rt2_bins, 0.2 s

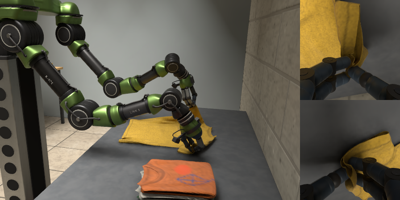R 747 -210 830, 19 44 -88, -75 64 16, 0, tips 0 -6 143, 12 6 145, -12 6 146. L 751 112 919, 32 -16 -93, 53 85 4, 0, tips 0 6 143, 12 -8 146, -12 -6 145. Base. Camera 677 -1136 1268, -11 96 -26, 99 12 1

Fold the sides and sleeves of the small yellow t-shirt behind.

0 128 128 128 128 128 128 255 128 128 128 128 128 128 128 128 128 129 112 127 133 126 135 254 128 128 128 128 128 128 128 128 128 128 128 128
